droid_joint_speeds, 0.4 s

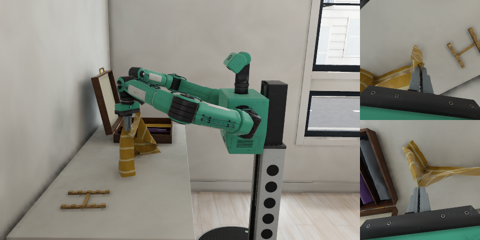R joints 103 33 -83 88 -79 104 -123, 623 -159 268, 0 1 -100, 0 100 1, 2. L joints 113 40 -97 90 107 -97 6, 623 219 263, 1 0 -100, 70 71 1, 3. Torso joints 581. Base. Camera 405 1667 686, -2 -97 -25, -100 1 2

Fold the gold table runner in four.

[0.02, 0.00, -0.02, -0.01, 0.02, 0.00, 0.00, 0.97, 0.02, 0.00, -0.02, 0.00, 0.01, 0.00, 0.00, 1.00, 0.085, 0.000, 0.000, 0.000]
